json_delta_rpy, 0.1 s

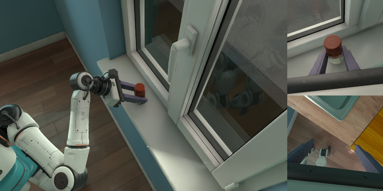R 516 -241 230, 0 0 -100, 0 -100 0, 128. L 362 601 247, 50 58 -65, 76 -65 0, 41. Camera 626 236 973, -30 43 -85, 83 56 -1

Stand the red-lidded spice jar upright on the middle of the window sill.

{"left": {"position": {"x": 11.5, "y": -5.8, "z": 4.9}, "rotation": {"roll": -0.1, "pitch": 0.1, "yaw": -2.0}, "grip": 0.29}}
